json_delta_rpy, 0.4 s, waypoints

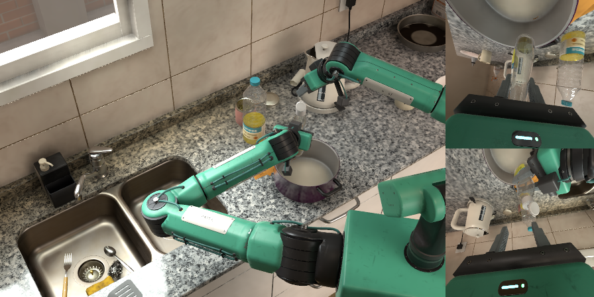R 624 294 1261, 39 39 -84, -71 70 0, 52. L 608 307 1106, 85 -17 -50, 20 98 1, 36. Camera -682 247 2372, 67 16 -72, 21 -98 -2

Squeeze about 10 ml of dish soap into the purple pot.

{"right": {"position": {"x": 0.2, "y": -0.3, "z": -0.2}, "rotation": {"roll": -0.1, "pitch": 0.1, "yaw": 0.0}, "grip": 0.42}, "left": {"position": {"x": 0.0, "y": 0.1, "z": 0.1}, "grip": 0.29}}
